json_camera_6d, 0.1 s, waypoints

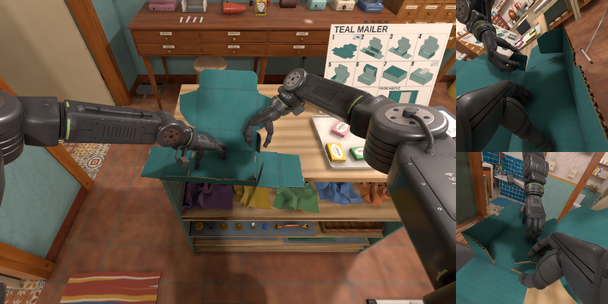R 92 -26 660, -3 89 46, -99 -9 11, 31, tips 13 17 104, 18 61 105, 3 61 105, -11 61 102, -23 63 92. L -56 29 668, 1 63 77, -89 36 -29, 78, tips 13 6 104, 18 -85 105, 3 -85 105, -11 -85 102, -24 -84 88. Base. Head 0 50. Camera 1375, 0 -64 -77
{"right": {"position": [0.092, -0.026, 0.660], "rotation": [-0.142, 0.453, -0.880, -0.989, -0.091, 0.112], "gripper": 0.031, "thumb": [0.013, 0.017, 0.104], "index": [0.018, 0.061, 0.105], "middle": [0.003, 0.061, 0.105], "ring": [-0.011, 0.061, 0.102], "little": [-0.023, 0.063, 0.092]}, "left": {"position": [-0.056, 0.029, 0.668], "rotation": [0.462, 0.685, -0.563, -0.887, 0.361, -0.288], "gripper": 0.078, "thumb": [0.013, 0.006, 0.104], "index": [0.018, -0.085, 0.105], "middle": [0.003, -0.085, 0.105], "ring": [-0.011, -0.085, 0.102], "little": [-0.024, -0.084, 0.088]}, "base": [0.000, 0.000, 0.000], "head": [-0.001, 0.872]}

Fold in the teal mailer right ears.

{"right": {"position": [0.092, -0.027, 0.661], "rotation": [-0.140, 0.454, -0.880, -0.990, -0.090, 0.111], "gripper": 0.018, "thumb": [0.013, 0.024, 0.105], "index": [0.018, 0.054, 0.105], "middle": [0.003, 0.053, 0.105], "ring": [-0.011, 0.053, 0.102], "little": [-0.023, 0.054, 0.092]}, "left": {"position": [-0.056, 0.035, 0.673], "rotation": [0.465, 0.678, -0.570, -0.885, 0.347, -0.309], "gripper": 0.080, "thumb": [0.013, 0.006, 0.105], "index": [0.018, -0.085, 0.105], "middle": [0.003, -0.088, 0.106], "ring": [-0.010, -0.084, 0.102], "little": [-0.024, -0.085, 0.088]}, "base": [0.000, 0.000, 0.000], "head": [-0.005, 0.871]}
